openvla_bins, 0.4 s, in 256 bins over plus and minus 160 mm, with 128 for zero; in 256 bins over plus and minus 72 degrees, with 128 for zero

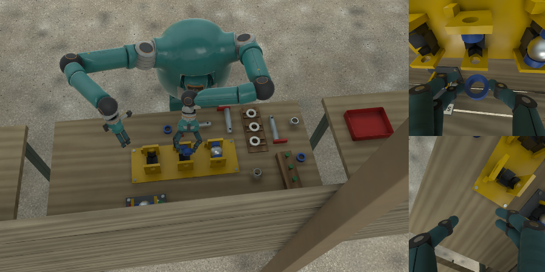R -365 4 1545, -3 49 87, 66 67 -35, 66, tips 0 -42 145, 12 41 147, -12 41 146. L -74 58 1581, -6 90 43, 100 2 8, 44, tips 0 28 146, 12 -41 146, -12 -27 148. Base. Camera 1558, 2 -49 -87

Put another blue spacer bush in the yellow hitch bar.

128 128 128 128 128 128 133 128 128 128 128 128 128 128 128 128 117 138 152 128 136 131 60 128 128 128 128 128 128 128 128 128 128 128 128
